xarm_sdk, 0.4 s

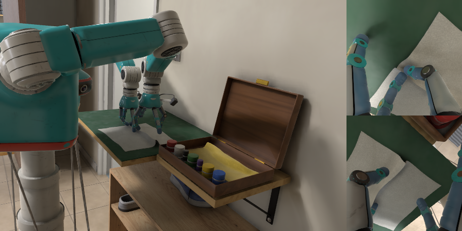R 368 73 74, 0 -1 -100, -99 -16 0, 67, tips 0 -40 123, 96 0 108, 0 40 123, -96 0 108. L 321 276 14, -1 1 -100, 99 17 -1, 0, tips 0 8 122, 75 0 122, 0 -3 119, -76 0 122. Base. Camera 145 -928 427, 28 92 -29, 96 -27 8
right.set_servo_cartesian([367.6, 73.4, 73.5, 179.8, -0.7, -81.0])
right.set_gripper_position(454)
right.move_thumb(0.0, -40.4, 123.2)
right.move_index(96.2, 0.0, 108.4)
right.move_middle(0.0, 40.4, 123.2)
right.move_ring(-96.2, 0.0, 108.2)
left.set_servo_cartesian([320.9, 276.3, 14.1, -179.4, -0.4, 99.6])
left.set_gripper_position(0)
left.move_thumb(0.0, 8.3, 122.0)
left.move_index(75.3, 0.0, 122.0)
left.move_middle(0.0, -3.2, 118.6)
left.move_ring(-76.1, 0.0, 121.9)
base.move(0.0, 0.0, 0.0)

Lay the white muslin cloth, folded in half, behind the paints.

right.set_servo_cartesian([363.1, 86.3, 43.4, 179.7, -0.7, -81.5])
right.set_gripper_position(456)
right.move_thumb(0.0, -40.2, 123.1)
right.move_index(96.8, 0.0, 108.8)
right.move_middle(0.0, 40.7, 123.1)
right.move_ring(-96.3, 0.0, 108.1)
left.set_servo_cartesian([312.7, 302.5, 13.4, -179.3, -0.5, 99.5])
left.move_thumb(0.0, -3.1, 115.1)
left.move_index(75.3, 0.0, 121.5)
left.move_middle(0.0, 7.4, 112.1)
left.move_ring(-75.8, 0.0, 122.0)
base.move(-0.1, 0.0, 0.0)
